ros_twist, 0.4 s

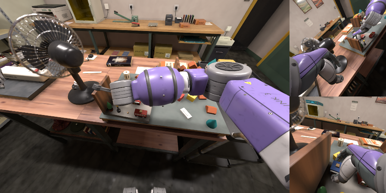R 474 134 87, 13 40 -91, 97 -23 4, 46, tips 15 16 124, 24 77 125, 7 77 125, -10 41 61. L 331 431 283, 0 0 -100, -87 49 0, 29, tips 15 -24 124, 24 -68 125, 6 -70 125, -10 -40 66. Base. Head 0 49. Camera 141 0 465, 66 0 -75, 0 -100 0

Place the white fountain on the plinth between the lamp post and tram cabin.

right_twist: {linear: {x: 0.018, y: -0.009, z: 0.080}, angular: {x: -0.06, y: 0.01, z: 0.08}}
right_gripper: {position: 0.042}
right_thumb: {thumb_x: 0.000, thumb_y: 0.003, thumb_z: 0.000}
right_index: {index_x: 0.000, index_y: -0.003, index_z: 0.000}
right_middle: {middle_x: 0.000, middle_y: -0.003, middle_z: 0.000}
right_ring: {ring_x: 0.000, ring_y: 0.000, ring_z: 0.007}
left_twist: {linear: {x: 0.000, y: 0.000, z: 0.000}, angular: {x: 0.00, y: 0.00, z: 0.00}}
left_gripper: {position: 0.029}
left_thumb: {thumb_x: 0.000, thumb_y: 0.000, thumb_z: 0.000}
left_index: {index_x: 0.000, index_y: 0.000, index_z: 0.000}
left_middle: {middle_x: 0.000, middle_y: 0.000, middle_z: 0.000}
left_ring: {ring_x: 0.000, ring_y: 0.000, ring_z: 0.000}
cmd_vel: {linear: {x: 0.000, y: 0.000}, angular: {z: 0.000}}
head: {pan: 0.00, tilt: 0.00}
